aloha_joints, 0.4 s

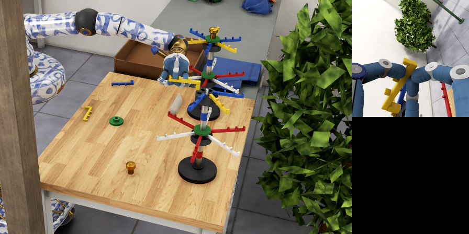R joints 7 67 32 44 63 -92 104, 752 -196 361, 23 -97 -5, -3 4 -100, 6, tips 0 -16 133, 7 6 130, -5 6 130. Torso joints 588. Base. Camera 1071 -1540 1132, -19 82 -55, 96 27 7
[0.120, 1.171, 0.553, 0.775, 1.104, -1.599, 1.823, 0.04, 0.000, -0.016, 0.133, 0.007, 0.006, 0.130, -0.005, 0.006, 0.130, 0.588, 0.000, 0.000, 0.000]

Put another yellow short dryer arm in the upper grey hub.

[0.128, 1.175, 0.573, 0.762, 1.119, -1.558, 1.813, 0.00, 0.000, -0.003, 0.124, -0.002, -0.001, 0.122, 0.006, -0.003, 0.120, 0.588, 0.000, 0.000, 0.000]
